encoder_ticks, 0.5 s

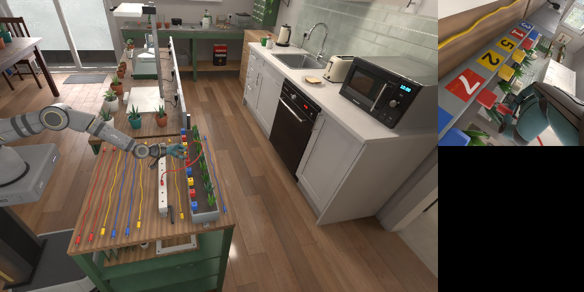R joints -9 69 -20 62 -28 -33 -38, 778 -1 918, 85 -41 -32, 44 90 2, 2, tips 15 28 90, 15 48 91, 5 38 53. Torso joints 565. Base. Camera 696 -763 1595, 22 75 -63, 97 -24 6
1948,2829,1822,2758,1734,1673,1616,2,15,28,90,15,48,91,5,38,53,565,0,0,2048

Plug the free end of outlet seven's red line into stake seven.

1950,2848,1823,2747,1744,1668,1608,0,16,42,83,18,35,83,5,37,53,565,0,0,2048
